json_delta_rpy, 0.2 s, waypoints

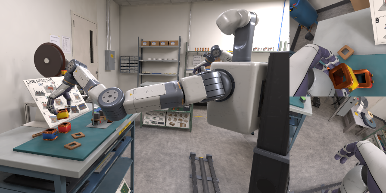R 469 -368 1125, 0 -1 -100, 100 0 0, 66, tips 15 6 125, 24 87 126, 6 87 126, -9 40 66, -21 39 60. L 654 545 992, 2 -14 -99, -38 -92 12, 45, tips 15 -16 124, 21 -76 126, 4 -76 125, -13 -69 122, -28 -71 109. Base. Camera -257 814 1223, 73 -66 -18, -66 -75 2

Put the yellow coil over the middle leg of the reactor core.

{"right": {"position": {"x": -0.5, "y": -0.3, "z": 0.2}, "rotation": {"roll": 0.1, "pitch": -0.1, "yaw": 0.0}, "thumb": {"thumb_x": 0.1, "thumb_y": -0.3, "thumb_z": 0.0}, "index": {"index_x": 0.0, "index_y": 0.6, "index_z": 0.0}, "middle": {"middle_x": 0.0, "middle_y": -0.1, "middle_z": 0.0}, "ring": {"ring_x": -0.1, "ring_y": 0.0, "ring_z": -0.5}, "little": {"little_x": -0.6, "little_y": 0.0, "little_z": -0.8}}, "left": {"position": {"x": 32.3, "y": -53.9, "z": 8.9}, "rotation": {"roll": 1.5, "pitch": 0.1, "yaw": -6.5}, "grip": 0.31, "thumb": {"thumb_x": 1.2, "thumb_y": -21.1, "thumb_z": -4.1}, "index": {"index_x": 0.2, "index_y": 12.9, "index_z": -2.5}, "middle": {"middle_x": 0.2, "middle_y": 7.9, "middle_z": -1.9}, "ring": {"ring_x": 0.4, "ring_y": 0.6, "ring_z": 0.1}, "little": {"little_x": 0.1, "little_y": 0.2, "little_z": 0.0}}}
